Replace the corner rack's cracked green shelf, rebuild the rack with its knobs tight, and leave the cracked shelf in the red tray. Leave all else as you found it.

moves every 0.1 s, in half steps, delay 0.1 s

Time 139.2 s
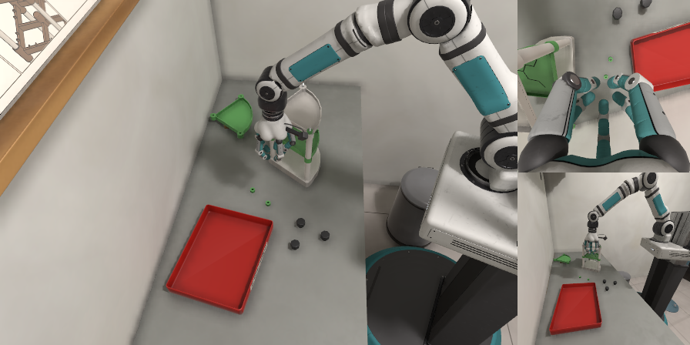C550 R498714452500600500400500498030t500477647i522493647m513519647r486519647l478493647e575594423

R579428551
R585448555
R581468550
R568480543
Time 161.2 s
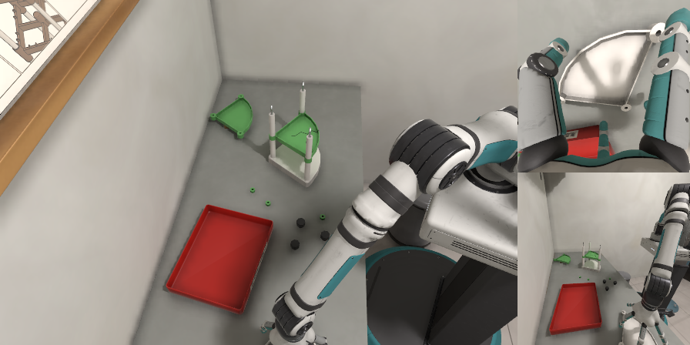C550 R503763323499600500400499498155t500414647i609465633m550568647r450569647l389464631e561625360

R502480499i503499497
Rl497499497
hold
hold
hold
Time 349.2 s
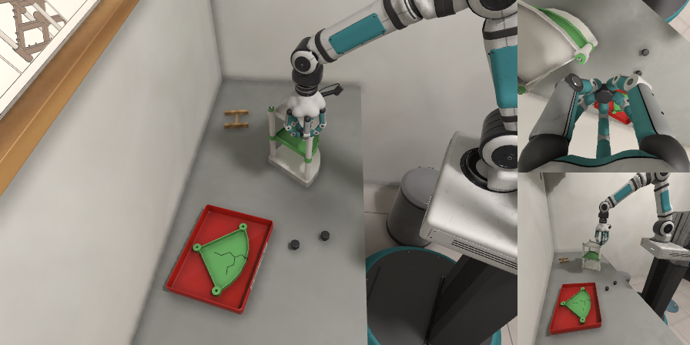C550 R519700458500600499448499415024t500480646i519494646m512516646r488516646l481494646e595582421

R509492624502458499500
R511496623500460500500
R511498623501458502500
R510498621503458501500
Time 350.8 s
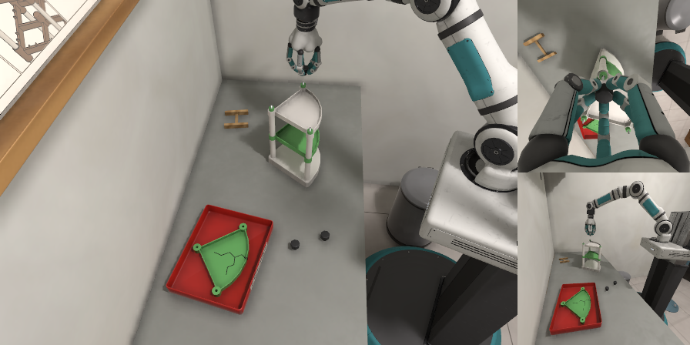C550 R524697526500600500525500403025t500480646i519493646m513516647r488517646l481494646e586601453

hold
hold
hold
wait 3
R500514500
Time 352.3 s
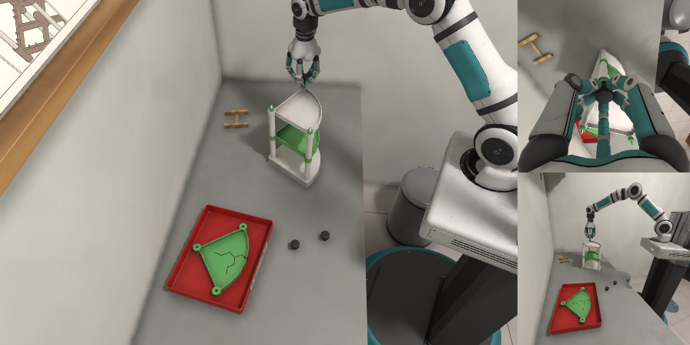C550 R523705527500600500525500403025t500480646i519493646m512517646r488517646l481494646e585604455

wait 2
R502498499
hold
R502502499
R502506499500506500500
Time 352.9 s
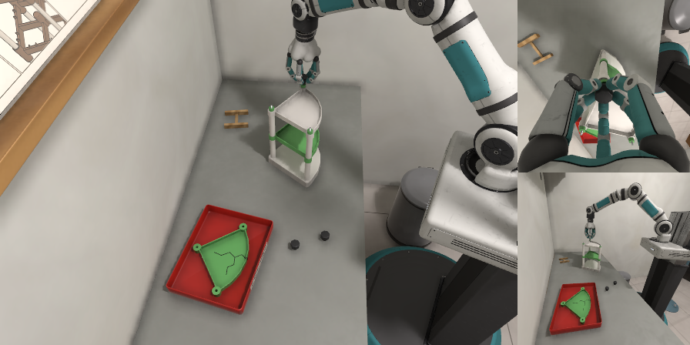C550 R523706527500600500525500403025t500480646i519494646m512517646r488517646l481494646e585604455

R502504499500542500500
R502500499500582500500m493490494r505493496l510503495
R502500499500600500500t500507496i491503495m492489493r505492495l512503494
R502500499500604500500t500508496i490504495m491489493r506491495l513504494
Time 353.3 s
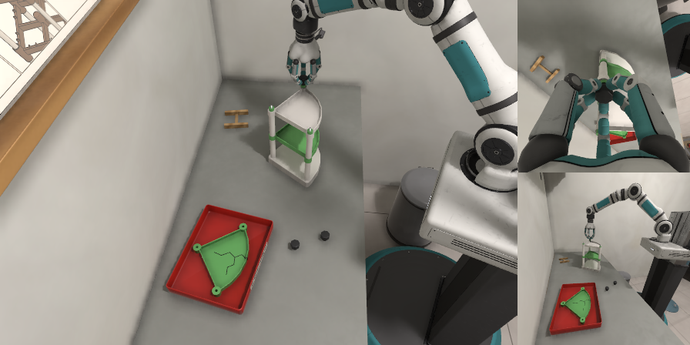C550 R523707526500600500494500400025t500480646i519493646m512516646r488517646l481494646e584605455

R502500499501604502500t500509495i489504494m490488492r506490494l514504493
R502500499501604502500l513504493
R502500499500604500500
R500500500500604500500t500509496
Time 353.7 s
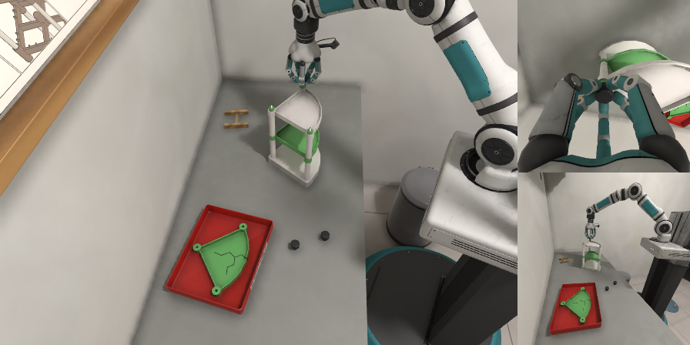C550 R524707526500600500420500440024t500480646i519494646m512516646r488516646l481494646e585604455

R500500500500604500500
R500500500500604500500
R500500500500604500500
R500500500501604502500
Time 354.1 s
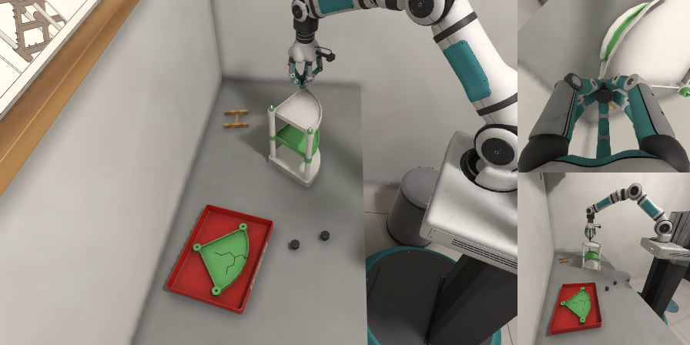C550 R524707526500600500401500514024t500480646i519493646m512516646r488516645l481494646e585605455

R500500500501604502500
R500500500500604500500
R500500500500604500500
R500500500501604502500
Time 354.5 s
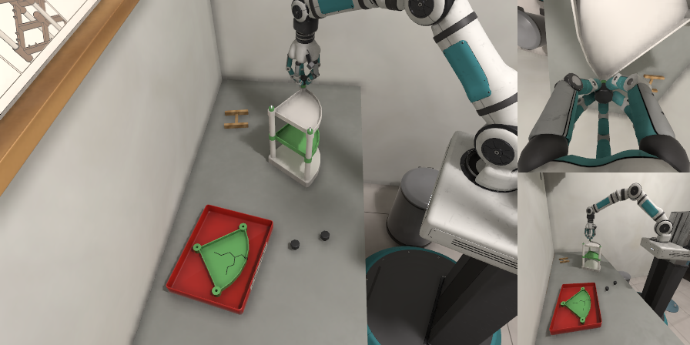C550 R524707526500600500439500580024t500480646i519493646m512516646r488516645l481493646e585605455

R501500502501604502500r506492496
R501500502501604502500
R501500502500604500500
R500500500500604500500
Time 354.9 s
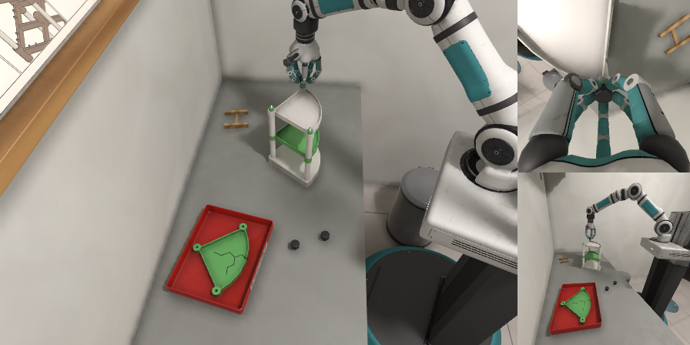C550 R523707526500600500513500599024t500480646i519493646m512516646r488516646l481493646e585605455

R500500500501604502500
R503500501501604502500i490504495r507491494
R503500501500604500500
R501500502500604500500
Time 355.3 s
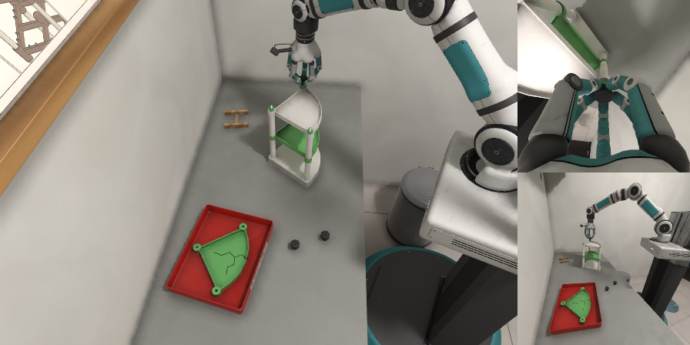C550 R523707526500600500579500562024t500480646i519494646m512516646r488516646l481493646e585605455

R500500500502604499500
R502500499502604499500
R503500501500604500500
R503500501501584502500
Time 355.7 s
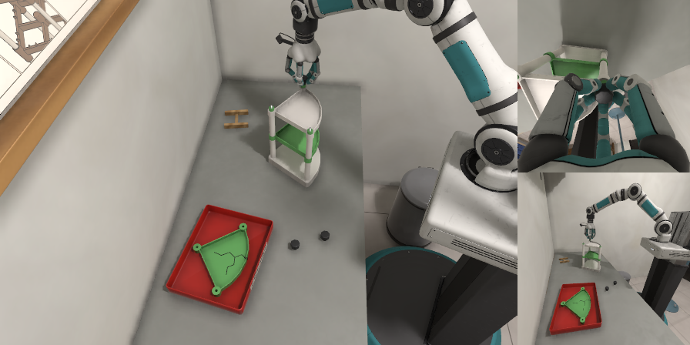C550 R523707526501600500599499488024t500481646i519494646m512516646r488516646l481494646e584605455

R502500499501544502500
hold
Ri490503495m491488492l514505492
hold
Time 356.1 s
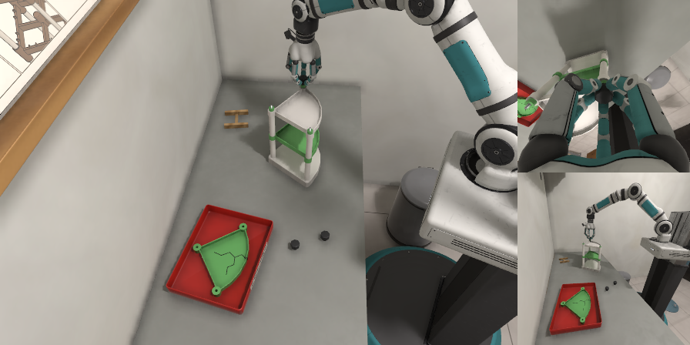C550 R523707526500600500592500460025t500480646i519494646m512517646r487517646l481494646e585605455

Rt500505497i494501497m495493496r504495497l508503496
Rt500501500i499500500m499499500r500499500l501500500
Rt500499500i501500500m500501500r499500500l499500500
Rr500501500l499500500
R502502499500478500500t500499500i501500500m500500499r500501500
R502500499500438500500t500499500m501501500r499501500l499499500
R502498499500408500500t500496500i504498500m503503500r498503500l497499500
R502498499502396499500r498503499l496499499
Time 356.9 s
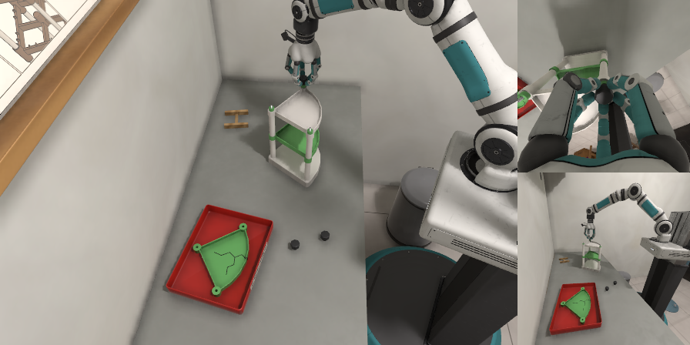C550 R523707526500600500596500472028t500479646i521494646m512518646r486518646l479493647e585605455

R502498499500396500500i502499500r499502500l497499500
R502496499500396500500i501500500
R503498501500396500500t500499500i501500500
R502498499500396500500
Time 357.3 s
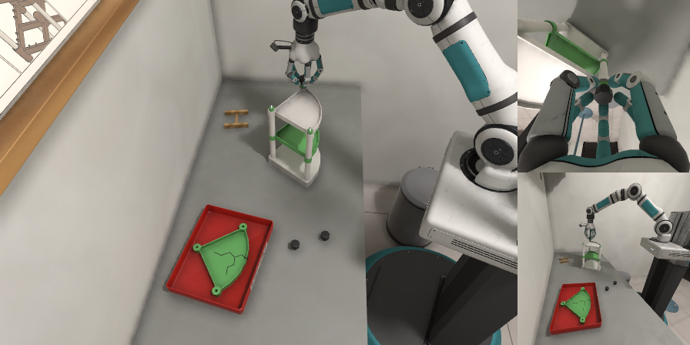C550 R523707527500600500584500554035t500475646i524492646m515521646r485521646l476492646e585605455

R502498499500396500500
R502496499500396500500
R504498498500396500500
R502498499500398500500
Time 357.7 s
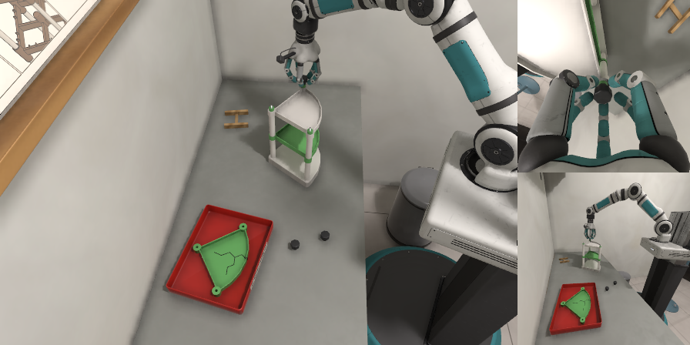C550 R523707527500600500531500595036t500474646i524492646m515521646r485521646l475492647e585604455

R502498499500398500500
R502498499500396500500
R502498499500396500500
R502498499500396500500
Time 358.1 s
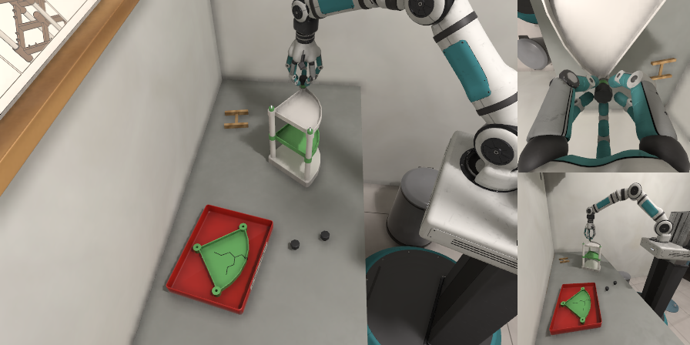C550 R523707527500600500447499585036t500474646i525492646m515521646r485521646l475492647e585604455

R502498499500396500500
R502498499500396500500
R502496499500396500500
R502496499500396500500
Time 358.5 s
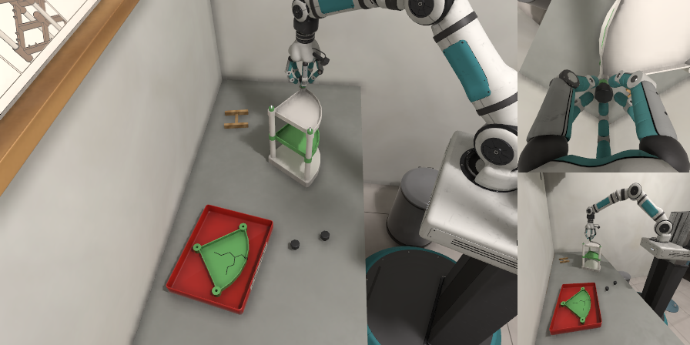C550 R523707527499600500403499523036t500474646i525492646m515521646r485521646l475492647e585604455

R502498499500398500500
R502498499500398500500
R502498499502396499500
R502498499502396499500
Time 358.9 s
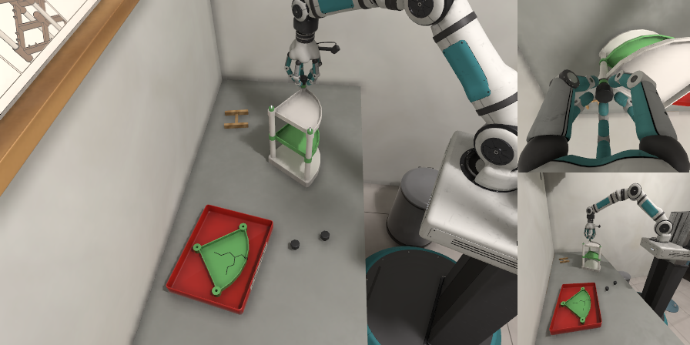C550 R523707527500600499414499448036t500474646i525492646m515521646r485521646l475492647e585605455

R502498499500396500500
R502498499500396500500
R502498499500396500500
R501496497500400500500
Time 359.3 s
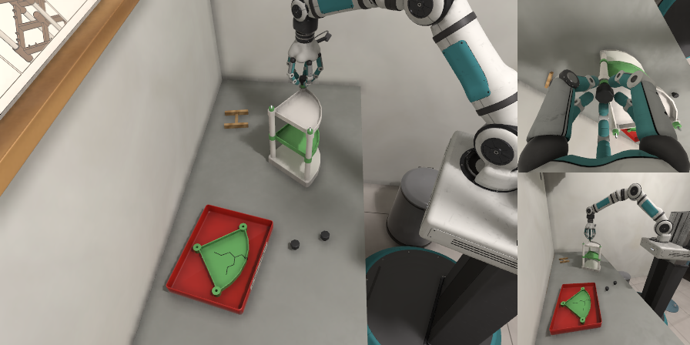C550 R523707527500600500467500406036t500474646i525492646m515521646r485521646l475492647e584605455

R502496499500432500500
R502498499500472500500
hold
hold
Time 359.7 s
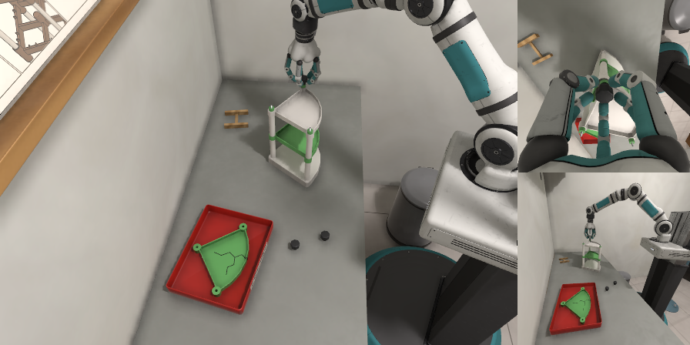C550 R523707527501600500526500403036t500474646i525492646m515521646r485521646l475492647e584605455

R504498498m500499500l501501500
Rt500504500i497501500m498497500r502497500l504502500
Ri496501500m497496500r503497500l505502500
R502498499500508500500t500504500m497496500r503496500l505501500
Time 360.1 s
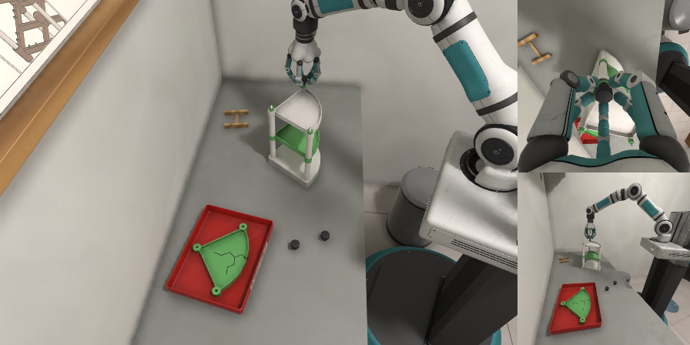C550 R524707527501600500526500403033t500476646i523492646m515520647r485520646l477493647e585605455

R502498499500544500500t500504500i496501500m497496500r503496500l505501500
R502498499501584502500t500504500i496501500m497496500r503496500l501500500
R502498499501602502500t500499500i496502500m499500500r499500500
R502500499500604500500t500503498i496502498m496496497r503495497l506502497
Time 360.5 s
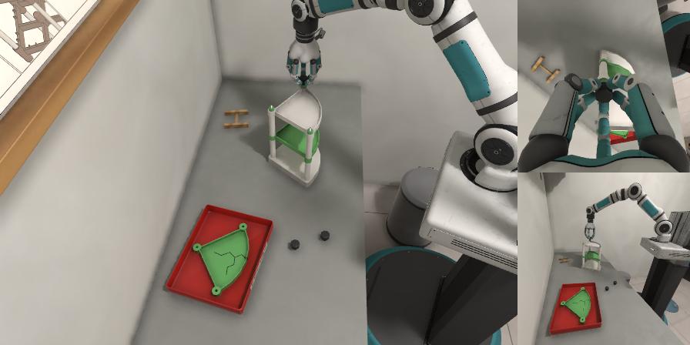C550 R523707526500600500484500401026t500479647i520493647m513517648r488518647l480494648e585604455

R502500499500604500500t500507496i492503495m493491494r506491494l512504494
R502500499500604500500t500510495i488504493m490488492r509487492l516505492
R502498499500604500500r508488493l515504492
R502498499500604500500
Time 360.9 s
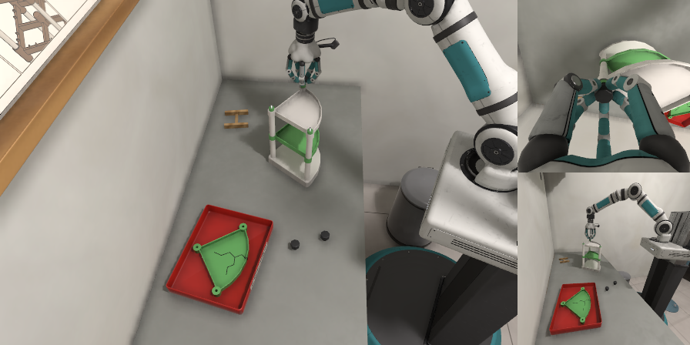C550 R524707526500600500419500441024t500480646i519493646m513516647r489517646l481494647e585604455

R502498499500602500500
R502498499501602502500
R502498499501604502500
R502498499500604500500
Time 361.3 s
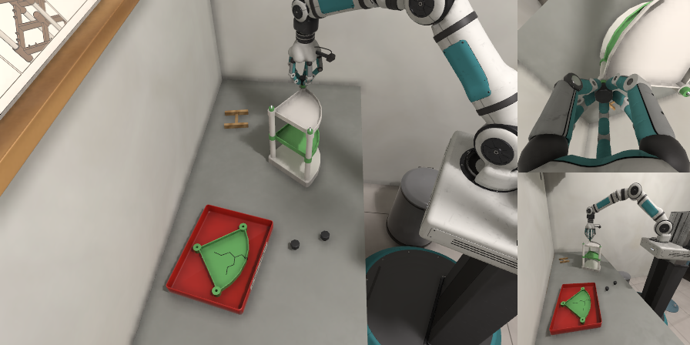C550 R524707526500600500401500514024t500480646i519493646m513516647r489516646l481494647e585604455

R502498499500604500500
R502498499500604500500
R502498499500604500500
R502498499500604500500
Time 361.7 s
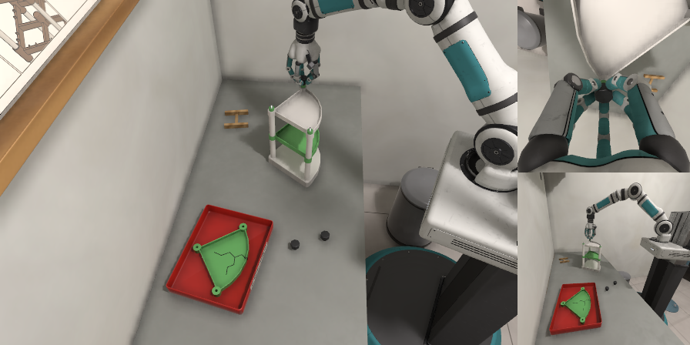C550 R524707526500600500440500580024t500480646i519493646m513516647r489516646l481494647e585604455

R502498499501604502500
R502498499501604502500i488505494m490490493r506489494
R502498499500604500500
R500498500500604500500
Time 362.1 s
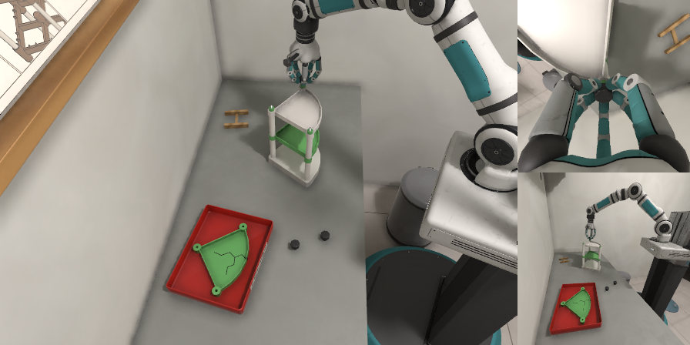C550 R524707526500600500513500599024t500480646i519493646m512516647r488516646l481494647e585604455

R502498499500604500500
R502498499500604500500
R502498499500604500500
R502498499501604502500
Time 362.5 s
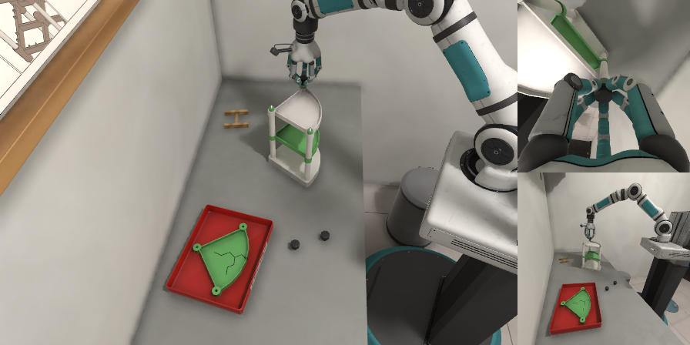C550 R523707526500600500579500561024t500480646i519494646m512516647r488516646l481494647e585605455

R502498499503604501500
R502498499500604500500
R502498499500604500500
R502498499500584500500
